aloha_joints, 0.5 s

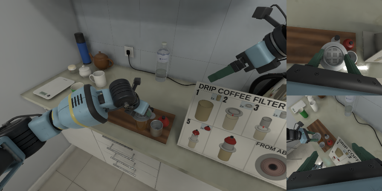R joints 84 59 -39 118 -93 91 18, 455 -259 1238, 49 36 -80, 59 -81 -1, 110. L joints 74 20 -69 101 -132 80 38, 509 -3 1006, 43 -29 -86, -57 -82 0, 66. Torso joints 507. Base. Camera 112 -2 1441, 76 -2 -65, -2 -100 0
[1.294, 0.345, -1.209, 1.756, -2.303, 1.397, 0.666, 0.60, 1.465, 1.029, -0.689, 2.054, -1.616, 1.588, 0.318, 1.00, 0.507, 0.000, 0.000, 0.000]

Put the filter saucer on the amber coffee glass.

[1.289, 0.347, -1.210, 1.756, -2.307, 1.392, 0.665, 0.80, 1.465, 1.030, -0.689, 2.054, -1.616, 1.587, 0.318, 1.00, 0.507, 0.000, 0.000, 0.000]
